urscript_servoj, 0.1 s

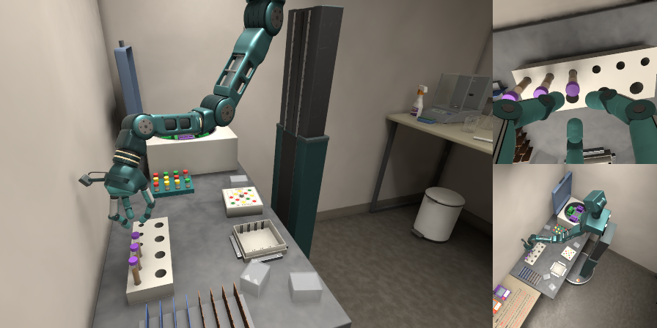R joints -25 32 66 14 -61 157, 561 246 173, -1 -1 -100, -71 -71 1, 28, tips 0 -22 153, 19 11 153, -19 11 153. Torso joints 820. Base. Camera 526 893 610, -37 -83 -42, -92 40 3
servoj([-0.4295, 0.5592, 1.1512, 0.2527, -1.0659, 2.7390])
rq_move(207)
set_thumb([0.000, -0.022, 0.153])
set_index([0.019, 0.011, 0.153])
set_middle([-0.019, 0.011, 0.153])
set_torso([0.820])
set_base([0.000, 0.000, 0.0000])

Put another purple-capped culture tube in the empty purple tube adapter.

servoj([-0.4291, 0.5683, 1.0668, 0.2708, -0.9861, 2.7089])
set_middle([-0.019, 0.012, 0.153])
set_base([0.000, 0.000, 0.0001])
